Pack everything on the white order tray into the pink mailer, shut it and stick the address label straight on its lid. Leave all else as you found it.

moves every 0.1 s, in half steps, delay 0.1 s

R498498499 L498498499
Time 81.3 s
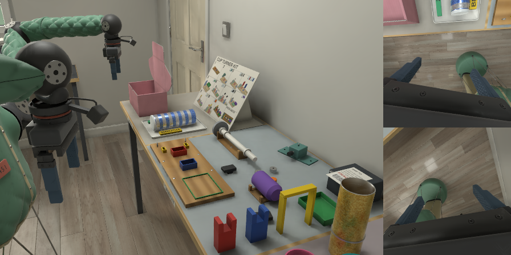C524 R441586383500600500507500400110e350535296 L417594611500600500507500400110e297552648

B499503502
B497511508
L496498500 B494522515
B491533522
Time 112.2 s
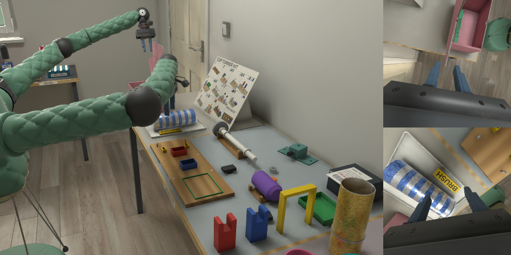C524 R475634599500600500467500405074e462580472 L436594747514591461406500465030e317580717

R499494497500596500500
R499496497500586500500
R499496497501566498500e499492515
R499498497501540498500
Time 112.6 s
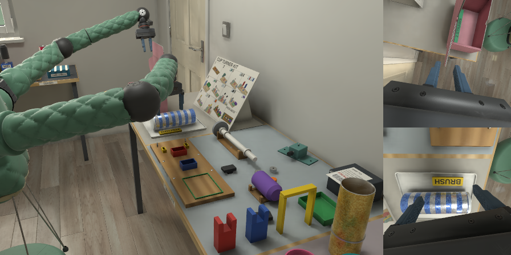C524 R475634599500600500414500450110e461576473 L436594747515591461406500465030e317580717

hold
hold
R499496497
R497500497
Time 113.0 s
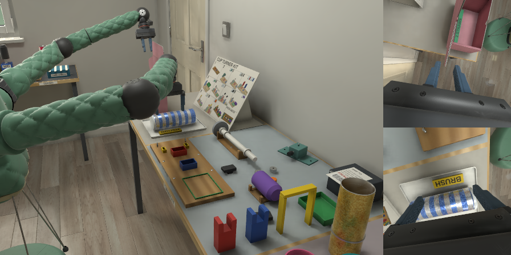C524 R475635599500600500406500466110e461575473 L436594747515591461406500465030e317580717

R494524498
R494552500501498503500
R496570499
R499576497e509542516
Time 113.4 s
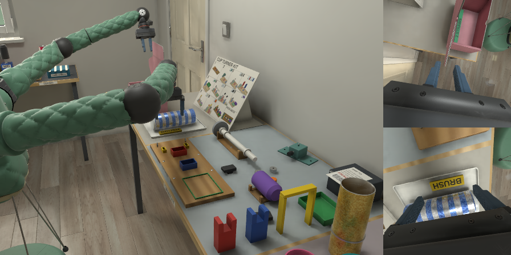C524 R474642599499600500406499465110e462578473 L436594747515591461406500465030e317580717

R498564499
R496546499
R497536497
R499528497
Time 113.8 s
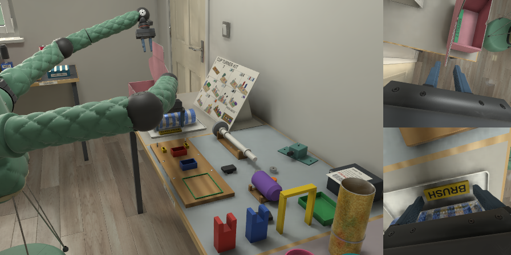C524 R474656599499600500406499465110e463584473 L436594747514591461406500465030e317580717

R501514498
R499504497
hold
R499496497501500498497
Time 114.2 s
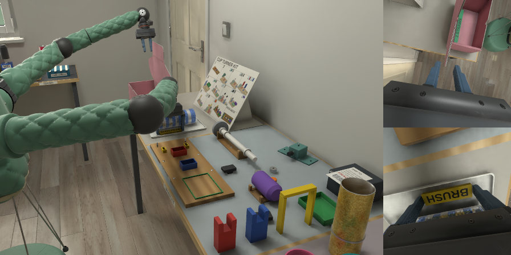C524 R474659599499600500406499465110e463587473 L436594747514591461406500465030e317580717

hold
hold
R498498499500500500497
R498498499500500500497
